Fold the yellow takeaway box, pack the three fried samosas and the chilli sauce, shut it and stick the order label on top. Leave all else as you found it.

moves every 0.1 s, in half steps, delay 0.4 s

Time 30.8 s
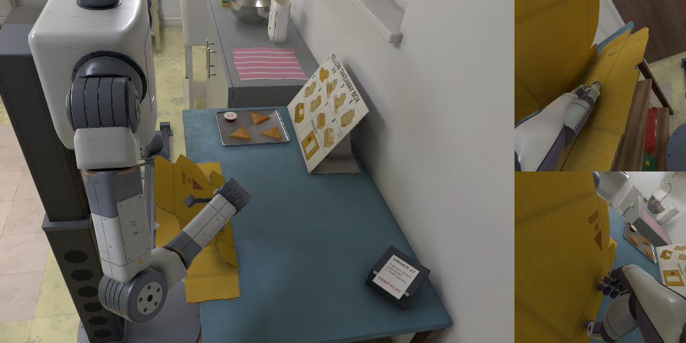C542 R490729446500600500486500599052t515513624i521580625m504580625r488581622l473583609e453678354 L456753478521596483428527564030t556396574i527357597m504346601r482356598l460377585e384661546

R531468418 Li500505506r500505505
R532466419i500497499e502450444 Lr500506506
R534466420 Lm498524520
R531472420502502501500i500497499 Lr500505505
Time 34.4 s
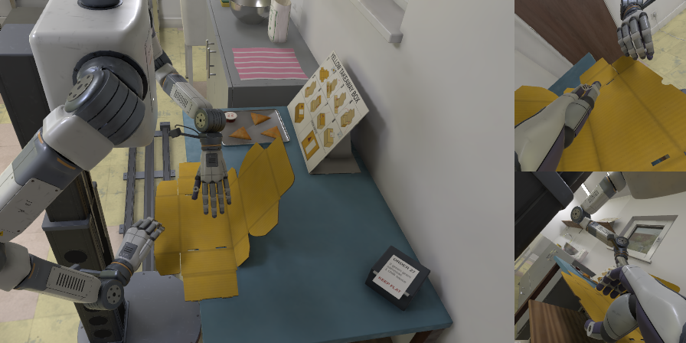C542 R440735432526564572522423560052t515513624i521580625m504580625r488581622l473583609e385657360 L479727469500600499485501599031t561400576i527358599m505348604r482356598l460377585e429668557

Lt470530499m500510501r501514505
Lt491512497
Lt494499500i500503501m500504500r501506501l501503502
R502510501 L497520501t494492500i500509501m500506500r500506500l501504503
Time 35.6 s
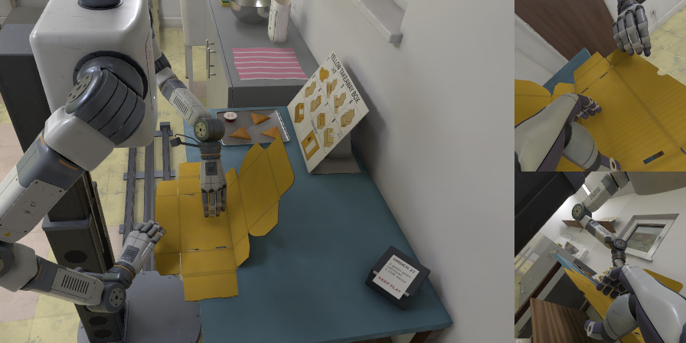C542 R440740434526564572522423560052t515513624i521580625m504580625r488581622l473583609e388661364 L478738470500600499485501599085t515503624i521403625m504401625r487401621l472402606e428670555

R523498508 Lm500501502l499498499
R517482511490500505500 Lt499495501
R510456514475500510500 Lt499494501
R509444513466500512500 Lm499501502
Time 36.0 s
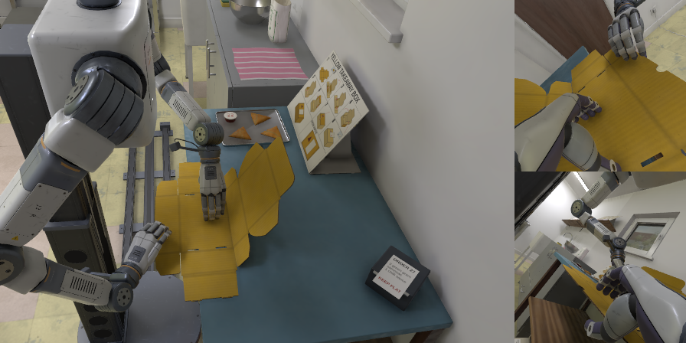C542 R445742435526564572522423560052t515513624i521580625m504580625r488581622l473583609e391664363 L478739469501600499485501599087t515506624i521403625m504403624r487403621l473405607e428670555

R518448513465500511500t499501500 Lt499493501
R522458514466502512500e527474427 Lt499492501
R525470516469502511500t497505500e576492406
R524472515476504508500t496506500e605502401 Lt499492501
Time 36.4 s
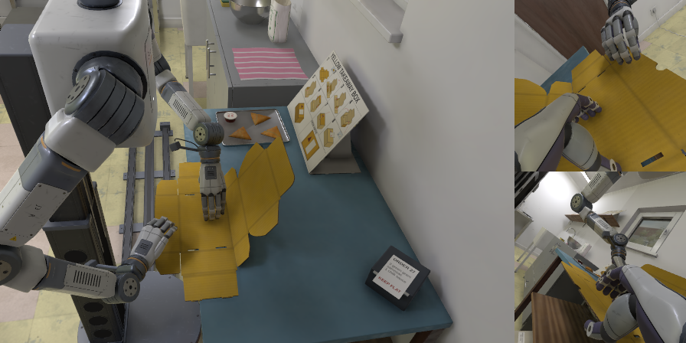C542 R447737437522573565525432569053t516512624i521580625m504580625r488581622l473583609e388658358 L478739469501600498485502599087t515506624i521403625m504403625r487403621l472405607e428670555

R522472514485504505500t496508500e550502458 Lt499492501
R518484509488506504500t496509500e471500524 Lt499491501l500498499
R515494507484506506500t497509500e434500560 Lt499490502m500502502
R514498504482506505500t498509500e429500571 Lt499489502
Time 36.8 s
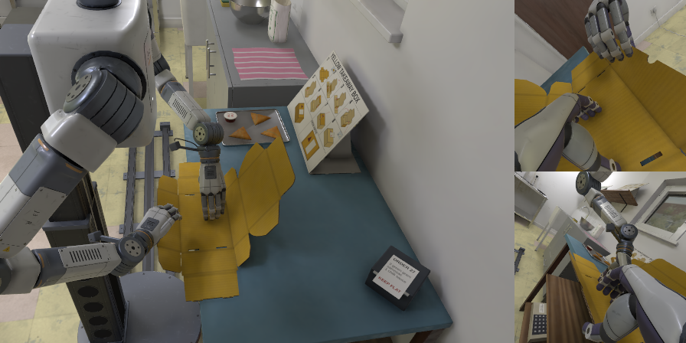C542 R450730439516588545530452582057t517508624i521580625m504580625r488581622l473583609e401655340 L478739469501600498485502599086t515505624i521403625m504403625r487403621l472405607e428670555

R519496503481508507500t498509500e425500592
R530496505476512511500e423504622 Lt499490501
R539496506472518515500e436510639 Lt499489501
R546498506470522517500e459516633 Lm500503501
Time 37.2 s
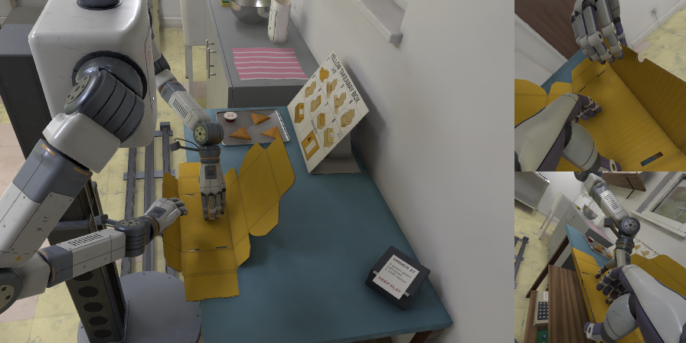C542 R453726441515592536535461585054t515511624i521580625m504580625r488581622l473583609e393655348 L478739469501600498485502599086t515505624i521403625m504403625r487403621l473405607e428670555

R549500505473526516500e480520618 Lt499488502
R551502502479530515500t498506499e497520602
R555506499481534514500e505522593
R555510499485534512500t497504499e514522582 Lt499488501m500504501
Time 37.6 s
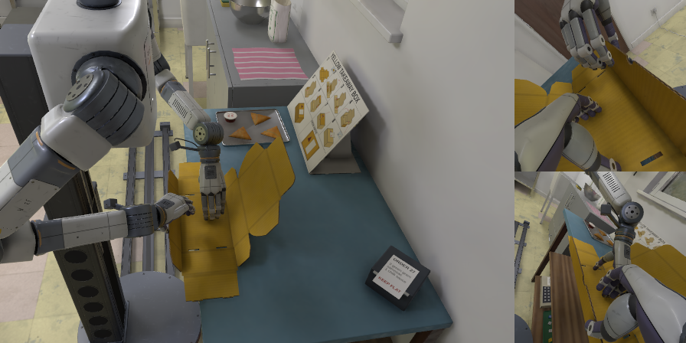C542 R459725441510598519546478586051t515514625i521580625m504580625r488581622l473583609e380656372 L478739469501600498485502599086t515504624i521403625m504403626r487403621l473405607e428670555

R556516502490532508500e523526564 Lt499493501i500502500m501502500
R556524502494528506500t496503499e532532535 Lt499492501i500504501
R548526502497522505500t496503499e535532512 Lt500491501i499505501m501503500
R529518499e522520502 Lt500492501i500503501
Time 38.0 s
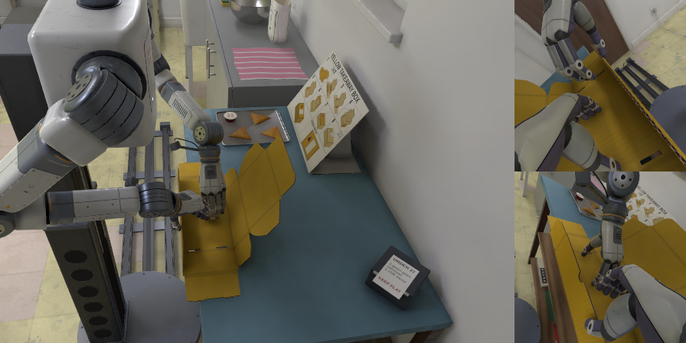C542 R469726441503600504566495575049t516516625i521580625m504580625r488581622l473583609e381661391 L479739469501600498485502599086t515504625i521403625m503402625r487403621l473405607e428670555

Re506506502 Lt500493501i500501500
Lt499494501
Rt496504500 Lm501502501
R500508500t496504500 Lt499495501
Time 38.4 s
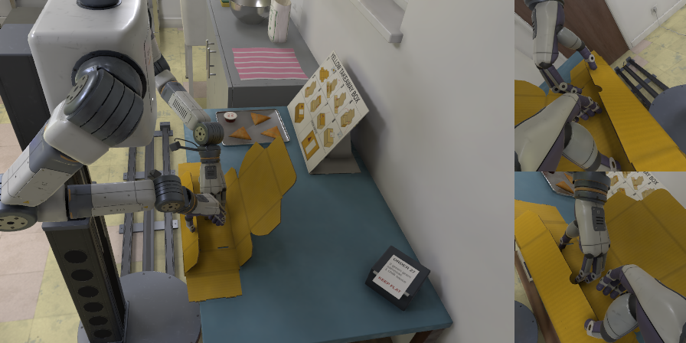C542 R479729441501600501578499562051t516514624i521580625m504580625r488581622l473583609e387666395 L479739469501600499485501599084t516504624i521406626m503402625r487403621l473405607e428670555

Li500499500
Rt496503500i500501500m500501500r500501500 Lt499496501
R480490490t496489500i500513500m500513500r500513500l500509499e486490470
R451462476t496481499i500518500m500518500r500518500l500513497e469470426 Lt499494500i500501500
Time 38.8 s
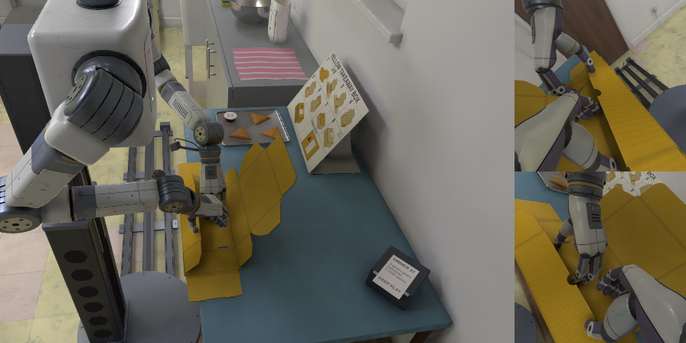C542 R479729441501600501579499562051t515514624i521580625m504580625r488581622l473583609e387666395 L479739469501600499485501599084t516504624i521406626m503402625r487403621l473404607e428670555

R446452459501504503500t497479499r500514500l500511497e468462397 Lt499492501m501502501
R464460444507510504500t498484498r500507499l500507497e487468390 Lt499490501i500503501m501503501
R497476437512516507500t500492499e511486396 Lt499491501i500502500
R527488434515522510500t503501500r500501500e524498421 Lt499493501i500501500m501502501
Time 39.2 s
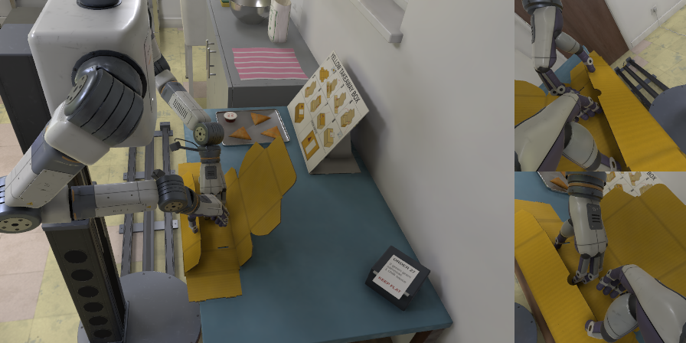C542 R477727440501600500579499562063t513509625i521587626m504587625r488588622l473589609e384664389 L479739469501600499485501599085t516504625i521406626m503402625r487403621l473404607e428670555

R543494435517528511500t504505501e525504445
R548496436519530512500t503506501e521504459 Lt499494501i500499500
R548496436518528509500 Lt499495501
R548498436518528509500 Lt499496501
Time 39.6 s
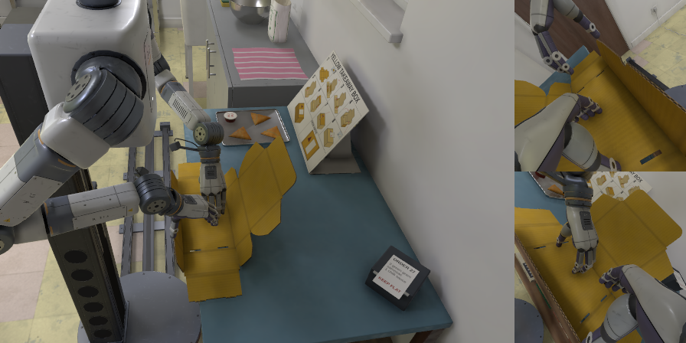C542 R472719429498600507584498555094t511489623i521598625m504598625r487599621l473598605e385660368 L479739469501600499485501599084t516504624i521407626m503402625r487403621l473404607e428670555

R552506440516526508500 Li500499500
R560516450515522507500
R570534464508514505500 Lt499493501i500501500
R582552479 Lt499491501i500502500
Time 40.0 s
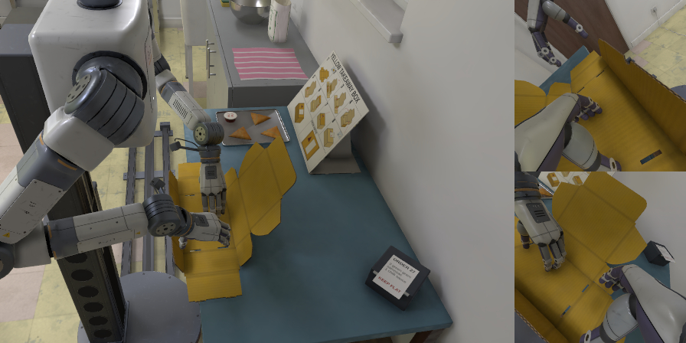C542 R481718415494598521593498536088t515495624i521598625m504598625r487599622l473599605e390660360 L479739469501600499485501599085t516504624i521406626m503402625r487403621l473404607e428670555

R567548491 Lt499490501i500503500m501503500
R533524497
Lt499492501i500501500m501503501
Lt499493501i499500500m501502501
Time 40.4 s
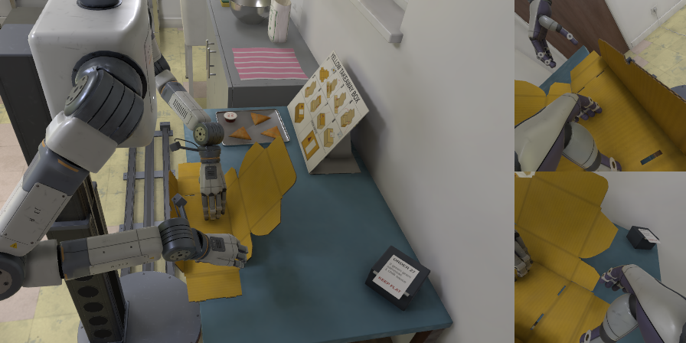C542 R494722406493595531597500523088t515495624i521598625m504598625r487599622l473599605e401667355 L479739469501600499485501599085t516504625i521406626m503403625r487403621l473404607e428670555

Lt499495501i500499500
R507504504 Lt499496500
R523520512500498500500 Lt499497500m501501501
R534534521500496500500 Li500498500
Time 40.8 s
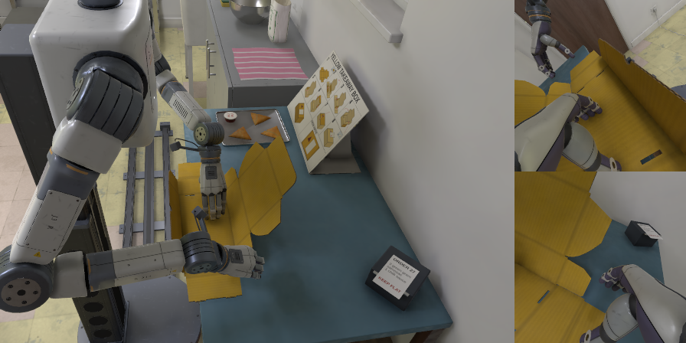C542 R501727405493595530597500523088t515495624i521598625m504598625r487599622l473599605e405669355 L479739469501600499485501599084t516504624i521407625m503402625r487403621l473404607e428670555

R521530542500496500500 Lm501502501
R496520552 Lt499497501
R462510538
R440502516
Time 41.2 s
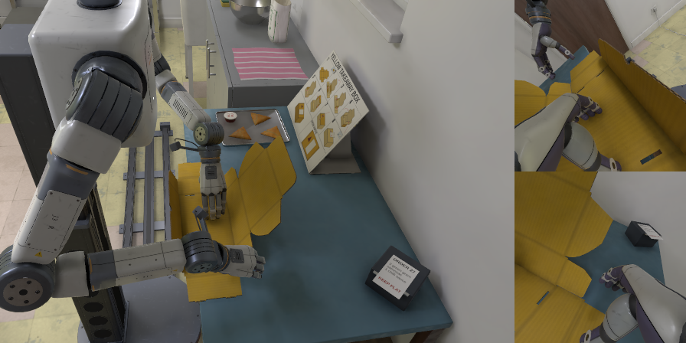C542 R503730407493595530597500524088t515495624i521598625m504598625r487599622l473599605e409672357 L479739469501600499485501599085t516504624i521406626m503402625r487403621l473404607e428670555

R432490507
R433484512 Lt499496501
R439482525i500498501 Lt499494501i500501500
R448484541
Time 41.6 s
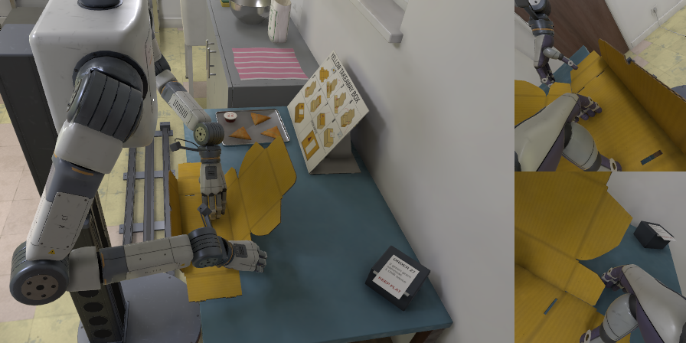C542 R500733415492595530597500525088t515495624i521599625m504598625r487599622l473599605e404672362 L479739469501600499485501599085t516504624i521405626m504403625r487403621l473404607e428670555

R461490554e468488532 Lt499492501i500502501m500502501
R474498564e490500524
R491508567e511514516 Li500501500
R503514563i501498500e522524514 Lt499492501i500502500
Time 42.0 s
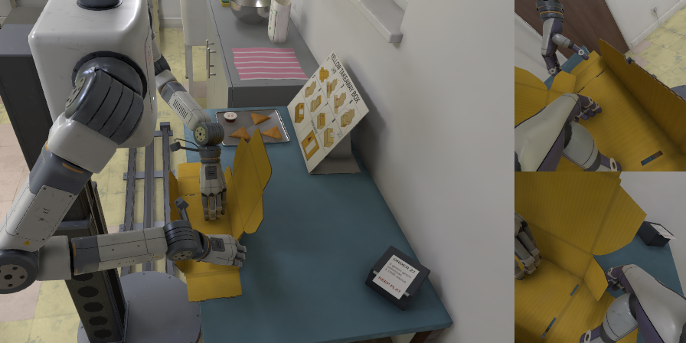C542 R487730418492595530597500525088t515495624i521599625m504598625r487599622l473599605e393666366 L479739469501600499485501599085t516505624i521405626m504403625r487403621l473404607e428670555

R507510538e519518507 Lt500490501i500503500m501504501
R507504504i501500500e510506492
R508496458i501501500e510490454 Lt499491501i500502500m501503501
R511492422e515478420 Lt499492501i500501500
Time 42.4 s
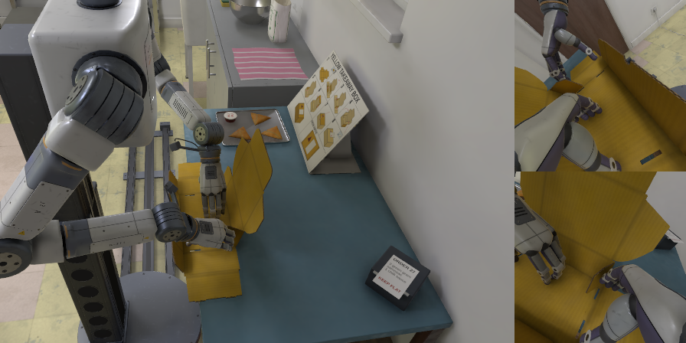C542 R482730431493595530597500525087t515495624i520598626m504598625r487599622l473599605e393668371 L479739469501600499485501599085t516504624i521406626m503403625r487403621l473404607e428670555

R510496402i501502500 Lt499494501i500499500m501503500
R506500404500502500500i500501500 Lt499495501
R495502421500510500500 Lt499496501i500498500
R489504439500520500500 Lm500501501
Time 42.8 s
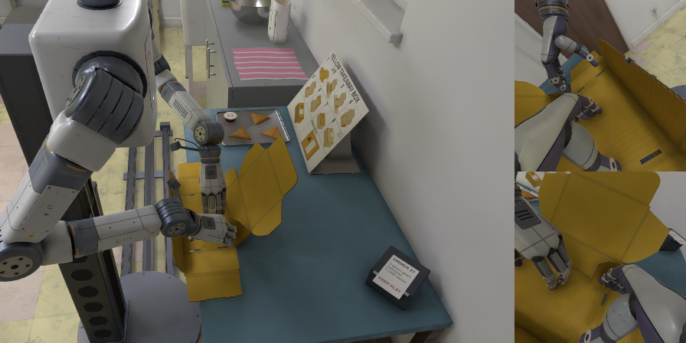C542 R484730428493595530597500525087t515496624i521597626m504598625r487599622l473599605e395667363 L479739469501600499485501599084t516503624i521407626m503402625r487403621l473404607e428670555

R483506456500528500500 Lt499497500
R478508467499532502500
R467510474497530501500 Lt500495501i500499500m500502501
R457512485498524499500 L497520505
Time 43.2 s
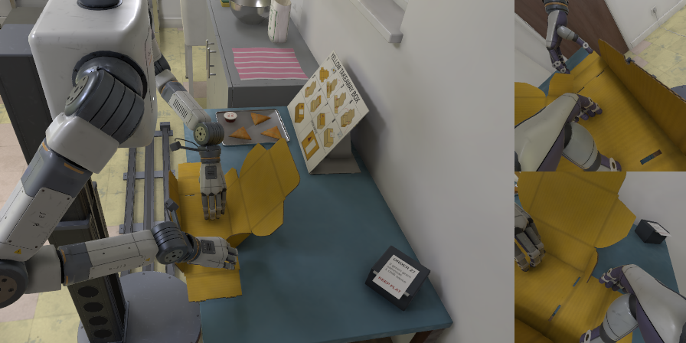C542 R483730410494595531598500521087t515496624i522598626m504598625r487599622l473599605e394658351 L479739469501600499485501599083t516504624i521407626m504403625r487403621l473404607e428670555

R455512519 Lt500496501i500499500m500501501
R471510550500504500500 Lm500501500
R508508550e503520537 Lt500493501i501500500
R540504537e532540501 Lt500492501i500501500m500502501
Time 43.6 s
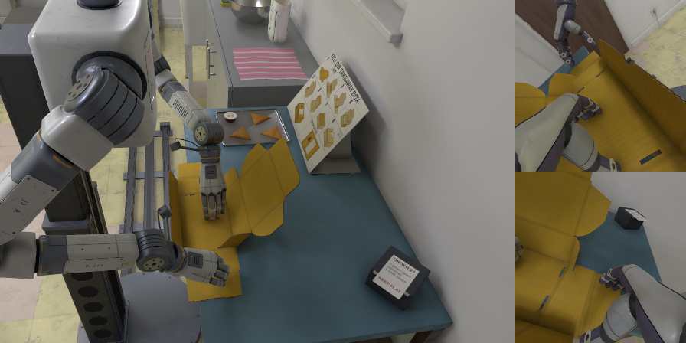C542 R478732403500595531600500499087t515496624i521598626m504598625r487599622l473599605e381653363 L479739469501600499485502599084t516504624i521406626m504403625r487403621l473404607e428670555

R556494528e545546481 Lt500493501
R552486530e545542481
R543484541e542538489 Li500501500
R535486550t502500501e539534498 Lt500494501
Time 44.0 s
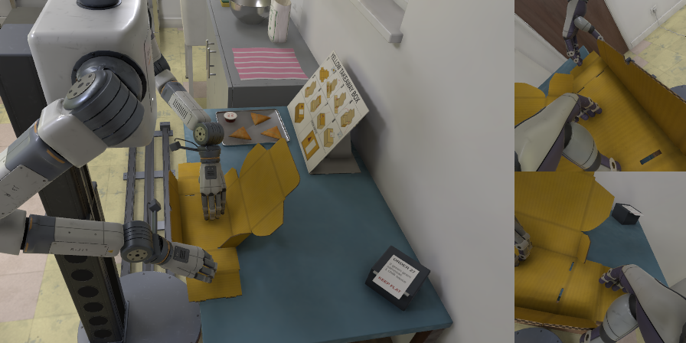C542 R475734411502595531600499496088t514495624i521598626m504598625r487599622l473599605e380656371 L478739469501600499485501599084t515504624i521405626m503403625r487403621l473404607e428670555

R522492559e533530507 Li501500500m501501501
R507500561t503501501e527524510 Lt500495501i500499500
R490506560t503503500e517518511
R483508553t502504501i500499500m500499500e509512508 Lt499496501
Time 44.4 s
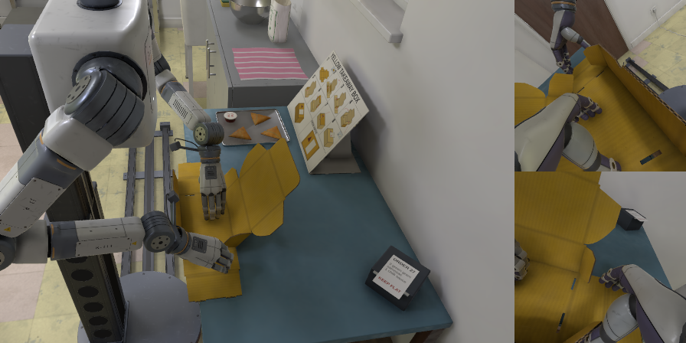C542 R484731418502595531600499496088t513495624i521598626m504598625r487599622l473599605e389664368 L479739469501600499485501599084t515504624i521406626m503404625r487403621l473404607e428670555

R486506534t501507501i500496500m500498500e504506505 Lt499495501
Rt501507501i500495501e502502501 Lt499494501i500501500
R501502503t501504500i500497500 Lt499492501i500502500m500502501
Rt501500500i500500501 Lt500491501
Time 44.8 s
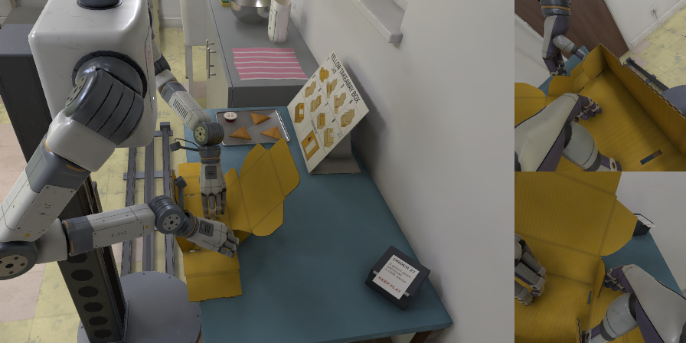C542 R485731430502595531600499496087t514496625i521598626m504598625r487599622l473599605e393668370 L479739469501600499485501599085t516504624i521405626m504404625r487403621l473404607e428670555

Rt500497499i500501500m500501500
Rt500496499i500502499
Rt500495499i500502499 Lt500493501
Lt500494501i500499500m500501501
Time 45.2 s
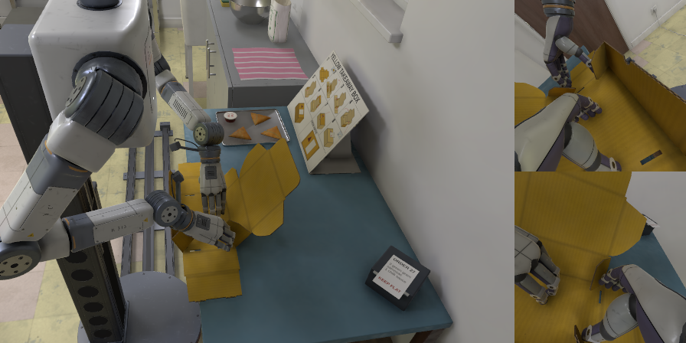C542 R483732433502595531600499496077t515503626i521594626m504596625r487599622l473599605e393668370 L479739469501600499485501599084t516504624i521406626m504404625r487403621l473404607e428670555

Rm500501500 Lt500495501
R502502501t500497500 Lt499496501
Li500499500
R503502502i501501500
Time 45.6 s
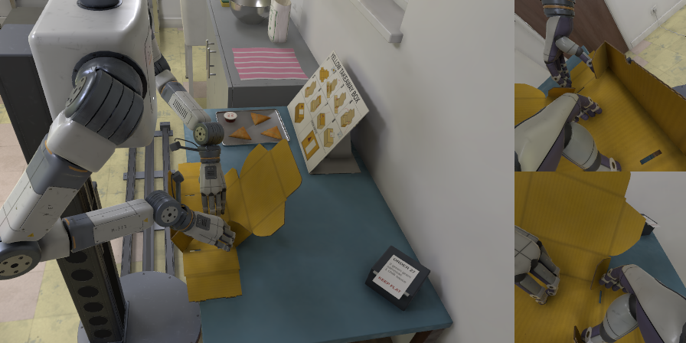C542 R483732433502595531600499496081t515500625i520596626m504597625r487599622l473599605e393668370 L479739469501600499485501599084t516504624i521407626m504403625r487403621l473404607e428670555

Lt500493500i500501500m500501500
Lt500491500i500503500m500502500
Ri500501500 Lt500490501
R500502500t501499500 Lt500491501
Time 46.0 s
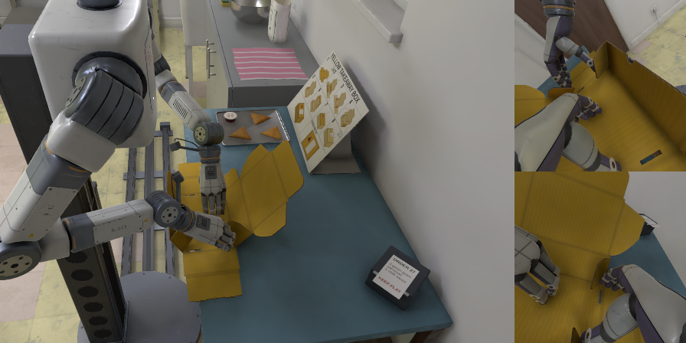C542 R484732433502595531600499496084t514498625i520597625m504598625r487599622l473599605e393668370 L479739469501600499485501599084t515504625i521405626m504404625r487403621l473404607e428670555

R501498472500498500500t501498500i500502500m500501500r500501500l500501500 Lt500493501i500501500
R504492434501496503500t501494499i500505499m500505500r500504500l499503498 Lt500494501m501501501
R506490430506490506500t500491498i500506499m500508500r500507500l499505497 Lt500495501
R507494452509482508500i500505499m500507500 Lt500496501i500500501
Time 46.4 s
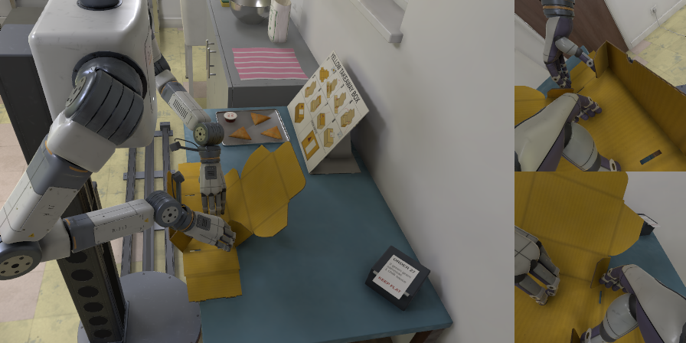C542 R484732433502595531600500496085t514497625i521597626m504598625r487599622l473599605e393668370 L479739469501600499485501599085t515504624i521405625m503403624r487403621l473404607e428670555

R508496472512478507500i500504499r500504500 Lt500497501i500499500
R506498483512478507500
R504500486512476510500
R506500487514474511500
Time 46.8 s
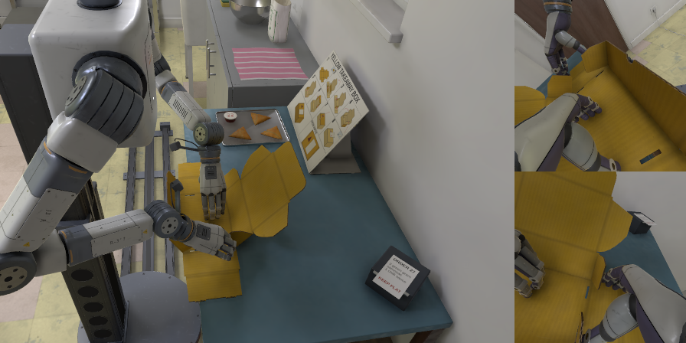C542 R484730422498594534600502501096t515491624i521603625m504604625r487604622l472600605e400664352 L479739469501600499485501599085t515504624i521406625m504403624r487403621l473404607e428670555

R509500486514474511500
R507500488514474511500
R506500487512476510500 Lt499497500m500500501
R504498486511478509500
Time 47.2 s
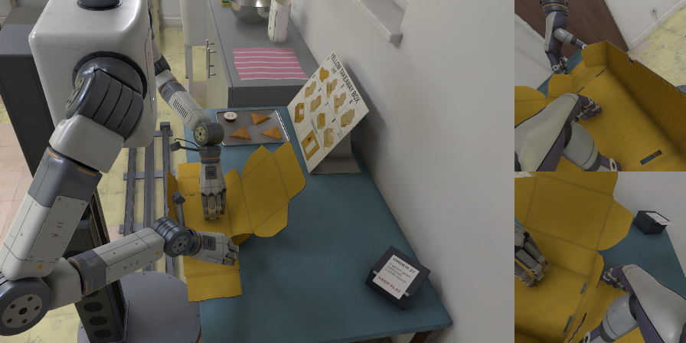C542 R484730418486590540598507518096t515488623i521606624m504606625r487607622l472601604e416659334 L479739469501600499485501599085t516504624i521405625m504404624r487403621l473404607e428670555

R503498488514478509500
R503500483515480507500
R503500483516482505500
R508502477511486505500e581452485
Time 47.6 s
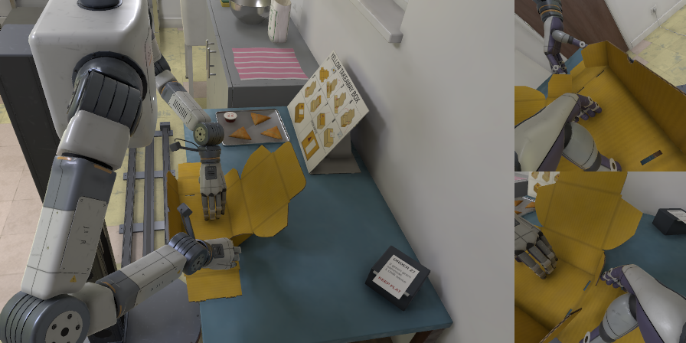C542 R485729416472585545592512537096t515488623i521606624m504606625r487607622l472601604e436650322 L479739469501600499485501599085t516505624i521404625m504404624r487403621l473404607e428670555

R511506471505492503500e521478492
R506502475509496501500e462508500
R499500478512496500500e445516501
R501498479511496498500e457510501
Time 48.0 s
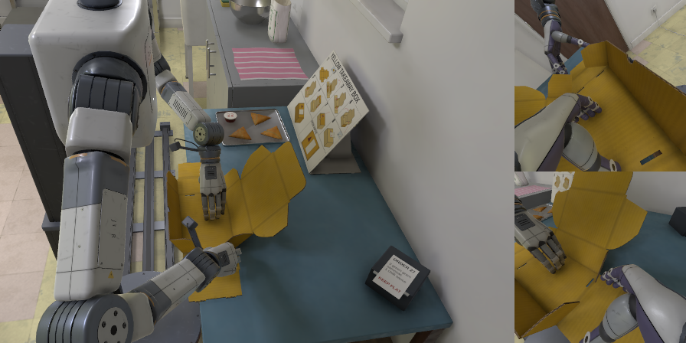C542 R484729412462579548586511551096t515488623i521606624m504606625r487607622l472601604e455640316 L479739469501600499485501599085t515505624i521404625m504404624r487403621l473404607e428670555

R506500480510496499500e470508502
R507502478510494499500
R507502462518492497500
R506504445525490494500
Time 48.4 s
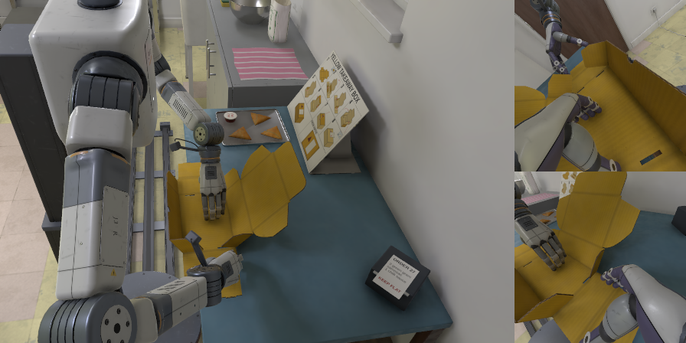C542 R485729407460576551584508554096t515488623i521606624m504606625r487607622l472601604e447641316 L478739469501600499485501599085t515505624i521404625m503404624r487403621l473404607e428670555

R504504448525492487500
R503506462521496482500
R503510473518502478500
R502512478517504477500
